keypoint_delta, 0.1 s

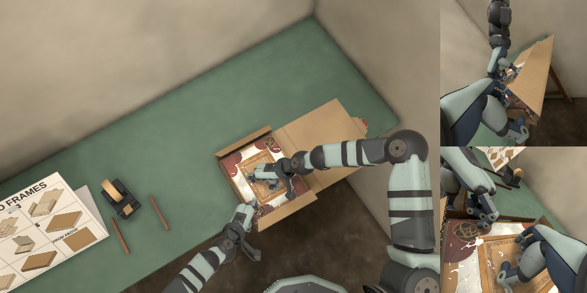R 49 1295 350, -9 97 -24, -93 0 37, 29, tips 13 11 90, 13 68 91, 6 36 62, -8 34 55. L 23 1295 256, 31 93 19, -24 27 -93, 29, tips 10 -10 91, 13 -67 91, 5 -37 62, -8 -34 55. Base. Camera 2099, -6 93 35, 100 6 0

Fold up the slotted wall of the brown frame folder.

R502508500504500498495500501t498500500i500500500m500500500r500500500 L498499497501498509496499501t505498498i500500500m500500499r500500499 B500500500
